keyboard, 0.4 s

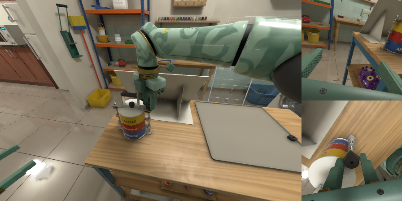R -7 256 302, 0 100 0, 67 0 -74, 32. L -451 371 154, 44 7 90, 90 2 -44, 110. Base. Head 18 38. Camera 446, 0 62 78, 100 0 0

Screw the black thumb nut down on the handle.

R> s1 q47
